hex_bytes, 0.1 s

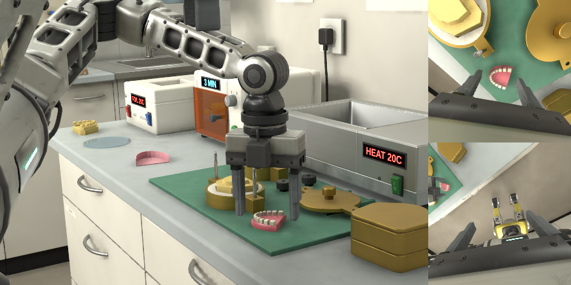R -14 22 625, 0 100 0, 13 0 -99, 110. L 67 328 940, 0 100 0, 93 0 -37, 74. Base. Camera 1271, -1 23 97, 100 4 0

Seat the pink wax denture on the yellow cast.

80080080080080080000080180382180080080053C800800800
